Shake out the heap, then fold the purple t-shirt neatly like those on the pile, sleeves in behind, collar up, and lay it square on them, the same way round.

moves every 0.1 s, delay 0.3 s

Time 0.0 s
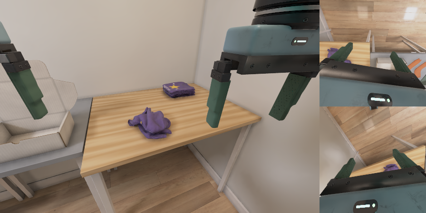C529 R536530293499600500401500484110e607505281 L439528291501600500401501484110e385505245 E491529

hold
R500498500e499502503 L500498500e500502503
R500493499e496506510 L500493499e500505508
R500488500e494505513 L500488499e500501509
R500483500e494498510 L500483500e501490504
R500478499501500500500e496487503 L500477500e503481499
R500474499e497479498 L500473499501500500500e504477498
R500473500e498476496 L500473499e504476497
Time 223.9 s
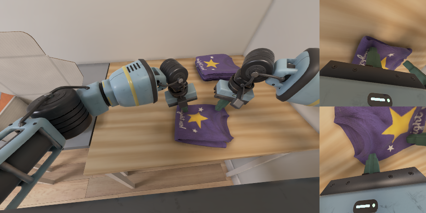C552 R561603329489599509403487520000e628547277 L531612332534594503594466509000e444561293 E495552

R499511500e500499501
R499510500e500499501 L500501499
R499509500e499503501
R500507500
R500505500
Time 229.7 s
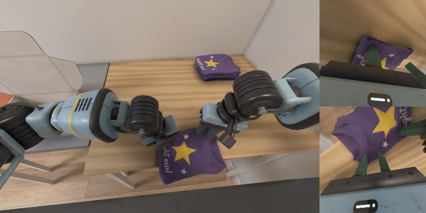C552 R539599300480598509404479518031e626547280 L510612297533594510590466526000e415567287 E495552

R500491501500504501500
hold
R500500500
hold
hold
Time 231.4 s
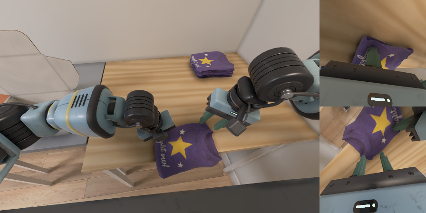C552 R540587301478597512408475530040e627542279 L507612302532594511589466529000e412566287 E495552

L488501514500497500500 B486501486
L488502515500497501500 B485501485
L487501515500497501500 B485501485
L487501515500497500500 B484501484
L486501515500497500500 B484501484
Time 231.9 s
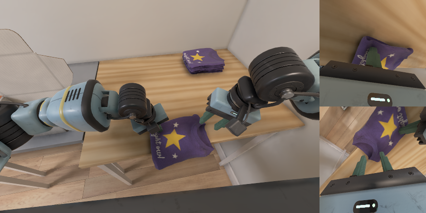C552 R540587301478597512408475530040e627542279 L501612309532594512588466534000e408564286 E495552

L486501515500496500500 B484501484
L486501515500496500500 B483501484
L485502515500497500500 B483502483
L485501515500497500500 B484502483
L485501515500496500500 B484501483
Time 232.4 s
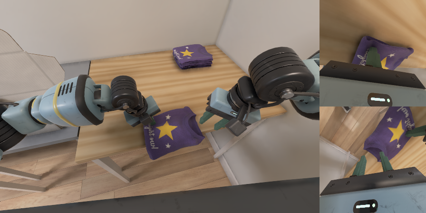C552 R540587301478597512408475530040e628542277 L495612316531594514586466538000e405563284 E495552

L485501515500496500500 B484501484
L486501514500497500500 B484501484
L486501513500497500500 B484501485
L486501512500497500500 B485501486
L487501511500497500500 B486501486
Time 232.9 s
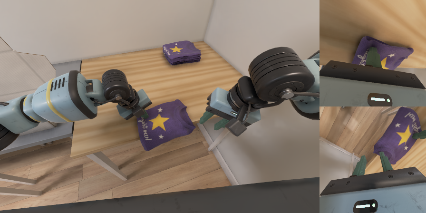C552 R540587301478597512408475530040e627542279 L486612325530594516583466545000e400563282 E495552

L488501511499497500500e496495499 B487501487
L488501510 B488501488
L489501509500498500500 B489501489
L490501508500498500500 B490501489
L491501508500498500500 B491501490
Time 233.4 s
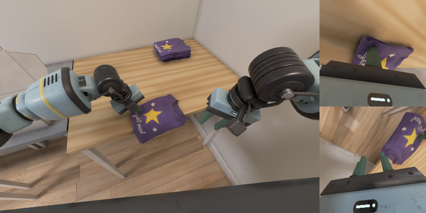C552 R540587301478597512408475530040e627542279 L479612331529594518580466549000e398561281 E495552

L492501507500498500500 B492501492
L494501506500498500500 B493500494
L495501504 B494500495
L496501503 B496500496
L497501502500499500500 B497500497
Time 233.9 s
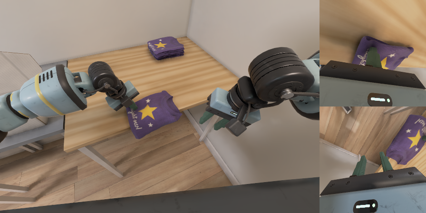C552 R540587301478597512408475530040e627542279 L474612336528594518579466552000e396561280 E495552

L498501502
hold
hold
L500500500
L500500500
